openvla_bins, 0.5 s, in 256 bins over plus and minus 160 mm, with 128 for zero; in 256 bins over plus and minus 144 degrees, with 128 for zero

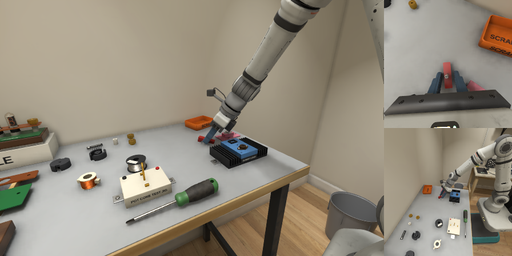R 60 38 669, -48 72 50, 39 -33 86, 30. Base. Camera 1107, -3 -94 -35

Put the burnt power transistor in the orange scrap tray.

130 96 113 128 127 128 69 128 128 128
